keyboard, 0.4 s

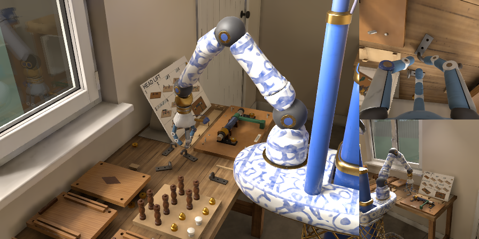R -15 827 1328, -1 100 1, -72 0 -69, 25, tips 0 -20 147, 17 10 147, -18 10 147. Base. Camera 893, -2 47 88, 100 5 0

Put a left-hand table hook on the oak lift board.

> f6
